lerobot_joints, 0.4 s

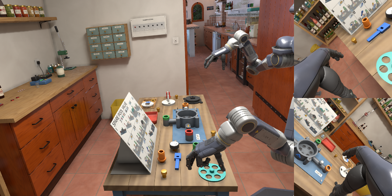R joints 67 72 -42 119 69 -95 13, 450 -279 324, 25 -6 -97, 92 31 22, 96, tips 15 -12 123, 24 105 124, 6 106 125, -10 40 66, -21 39 60. L joints 53 39 -13 89 32 -96 -29, 479 471 122, 0 0 -100, -100 0 0, 96, tips 15 12 123, 24 -105 124, 6 -106 125, -10 -40 66, -21 -39 60. Torso joints 566. Base. Camera 453 1157 659, 30 -89 -34, -95 -28 -10
{"right_j1.pos": 66.8, "right_j2.pos": 72.1, "right_j3.pos": -41.9, "right_j4.pos": 119.3, "right_j5.pos": 69.1, "right_j6.pos": -95.3, "right_j7.pos": 13.3, "right_grip.pos": 100, "right_thumb_x.pos": 15.1, "right_thumb_y.pos": -12.3, "right_thumb_z.pos": 123.0, "right_index_x.pos": 24.0, "right_index_y.pos": 105.4, "right_index_z.pos": 124.4, "right_middle_x.pos": 6.1, "right_middle_y.pos": 106.3, "right_middle_z.pos": 125.3, "right_ring_x.pos": -10.0, "right_ring_y.pos": 40.0, "right_ring_z.pos": 66.2, "right_little_x.pos": -21.4, "right_little_y.pos": 38.8, "right_little_z.pos": 59.6, "left_j1.pos": 53.2, "left_j2.pos": 39.0, "left_j3.pos": -12.7, "left_j4.pos": 89.2, "left_j5.pos": 31.5, "left_j6.pos": -95.7, "left_j7.pos": -28.9, "left_grip.pos": 100, "left_thumb_x.pos": 15.1, "left_thumb_y.pos": 12.3, "left_thumb_z.pos": 123.0, "left_index_x.pos": 23.9, "left_index_y.pos": -105.4, "left_index_z.pos": 124.4, "left_middle_x.pos": 6.1, "left_middle_y.pos": -106.1, "left_middle_z.pos": 125.3, "left_ring_x.pos": -10.0, "left_ring_y.pos": -40.3, "left_ring_z.pos": 66.3, "left_little_x.pos": -21.4, "left_little_y.pos": -38.7, "left_little_z.pos": 59.8, "t1.pos": 566.1, "forward.pos": 0.0, "left.pos": 0.0, "turn_left.pos": 0.0}

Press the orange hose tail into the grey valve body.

{"right_j1.pos": 73.4, "right_j2.pos": 75.6, "right_j3.pos": -50.5, "right_j4.pos": 116.5, "right_j5.pos": 76.9, "right_j6.pos": -93.3, "right_j7.pos": 16.1, "right_grip.pos": 100, "right_thumb_x.pos": 14.9, "right_thumb_y.pos": -12.0, "right_thumb_z.pos": 123.1, "right_index_x.pos": 23.6, "right_index_y.pos": 105.5, "right_index_z.pos": 124.3, "right_middle_x.pos": 6.1, "right_middle_y.pos": 106.3, "right_middle_z.pos": 125.3, "right_ring_x.pos": -10.2, "right_ring_y.pos": 40.2, "right_ring_z.pos": 65.9, "right_little_x.pos": -20.9, "right_little_y.pos": 38.5, "right_little_z.pos": 60.1, "left_j1.pos": 53.2, "left_j2.pos": 39.1, "left_j3.pos": -12.7, "left_j4.pos": 89.2, "left_j5.pos": 31.5, "left_j6.pos": -95.8, "left_j7.pos": -28.9, "left_grip.pos": 100, "left_thumb_x.pos": 15.0, "left_thumb_y.pos": 11.9, "left_thumb_z.pos": 123.1, "left_index_x.pos": 23.6, "left_index_y.pos": -105.5, "left_index_z.pos": 124.3, "left_middle_x.pos": 6.2, "left_middle_y.pos": -106.2, "left_middle_z.pos": 125.3, "left_ring_x.pos": -10.0, "left_ring_y.pos": -40.2, "left_ring_z.pos": 66.3, "left_little_x.pos": -20.9, "left_little_y.pos": -38.5, "left_little_z.pos": 60.1, "t1.pos": 565.8, "forward.pos": 0.0, "left.pos": 0.0, "turn_left.pos": 0.0}
